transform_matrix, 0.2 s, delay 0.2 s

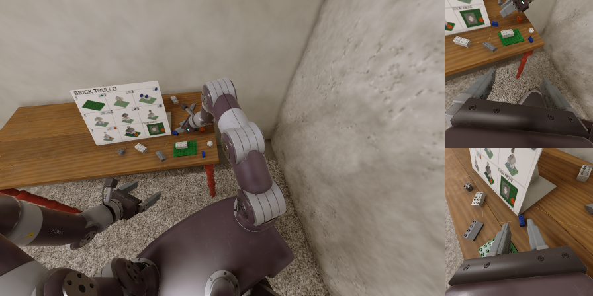R 629 -145 91, 60 48 -64, 63 -78 0, 36. L 324 100 187, 43 -61 -66, -82 -58 0, 94. Base. Camera 2 -36 779, 48 -28 -83, -51 -86 0
right matrix: 0.499 0.627 0.599 0.629 0.399 -0.779 0.483 -0.145 0.769 -0.002 -0.639 0.091; gripper: 0.036
left matrix: 0.383 -0.817 0.431 0.324 -0.543 -0.577 -0.610 0.100 0.747 -0.001 -0.665 0.187; gripper: 0.094
base: 0.000 0.000 0.000

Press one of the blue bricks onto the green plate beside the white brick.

right matrix: 0.494 0.630 0.599 0.669 0.405 -0.776 0.483 -0.119 0.769 0.003 -0.639 0.063
left matrix: 0.383 -0.817 0.431 0.324 -0.543 -0.576 -0.610 0.100 0.747 0.000 -0.665 0.187
